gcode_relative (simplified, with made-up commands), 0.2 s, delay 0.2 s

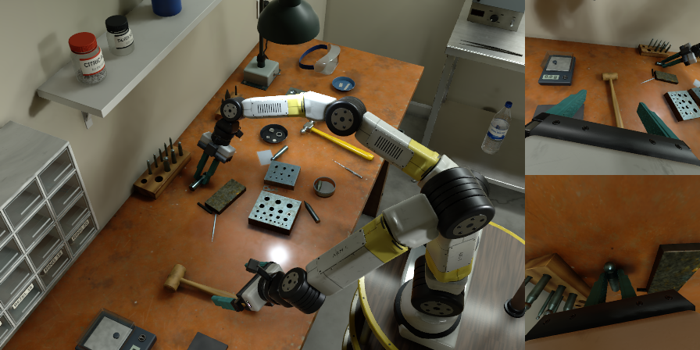R 865 -48 21, 26 48 -84, -97 16 -21, 25. L 533 356 188, 72 -19 -67, -26 -97 0, 110. Camera 173 978 1338, 29 -62 -73, -91 -42 0

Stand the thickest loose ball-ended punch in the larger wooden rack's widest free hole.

T1 G91 G1 X0.7 Y0.2 Z19.2 A-0.1 B-0.3 C0.0 S0.4
T2 G91 G1 X0.7 Y0.0 Z-0.4
